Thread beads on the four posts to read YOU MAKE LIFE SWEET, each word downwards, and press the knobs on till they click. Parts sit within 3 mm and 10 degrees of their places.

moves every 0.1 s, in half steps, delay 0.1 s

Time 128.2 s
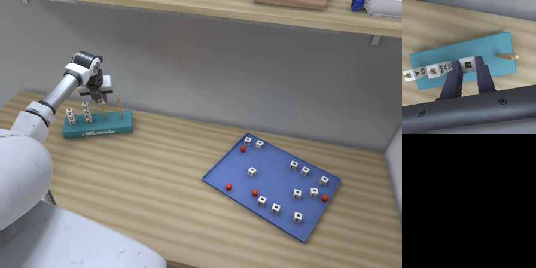C543 R411682494494591541599499516021e391643384

R500534500
R500556500
R500566500
R500568500
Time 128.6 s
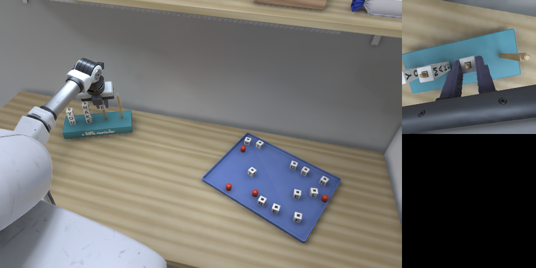C543 R411692494494591541599499516021e390648383

R500564500
R500550500
R500534500500500500511
R500516500
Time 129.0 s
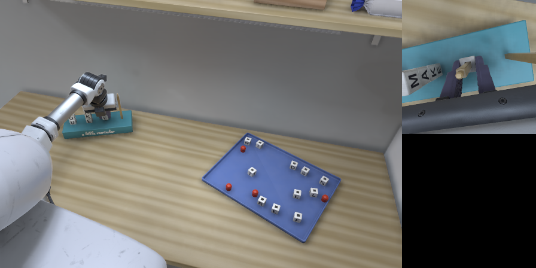C543 R411703494494591541599499516022e389653383

hold
hold
hold
hold
R500476500
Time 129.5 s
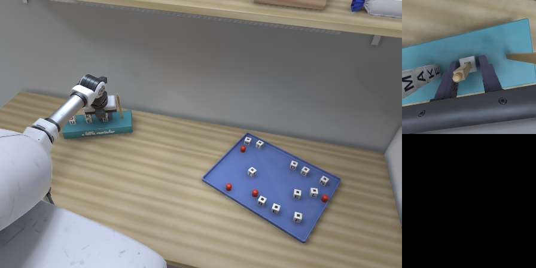C543 R411704494494591541599499516032e389654383

R500450500
R500420500
R502406500
R502408498
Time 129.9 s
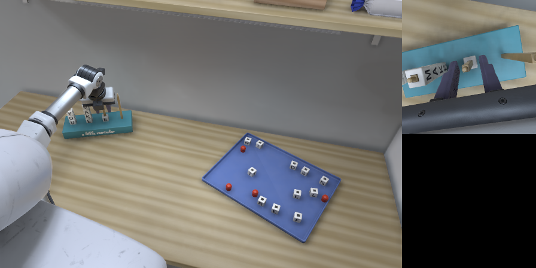C543 R411689494494591542599499516032e390647383

R507424495
R526446483500502500500
R551466469500504500500
R573488453500506500500e483494487
